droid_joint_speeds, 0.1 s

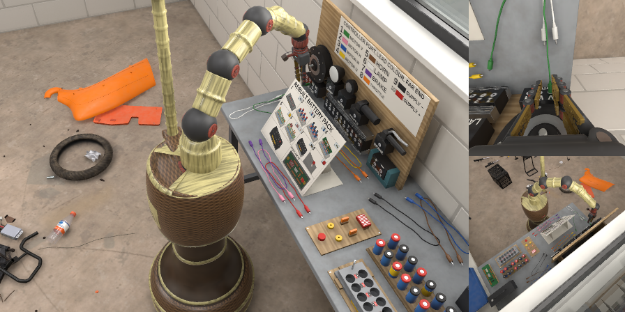R joints -33 40 19 67 -8 45 39, 685 393 106, 17 0 -99, 2 100 0, 23. Torso joints 221. Base. Camera -317 -1193 1483, 26 64 -72, 93 -37 1

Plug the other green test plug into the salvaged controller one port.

[0.18, -0.33, 0.14, 0.34, -0.16, -0.06, 0.54, 0.70, 0.000, 0.000, 0.000, 0.00]
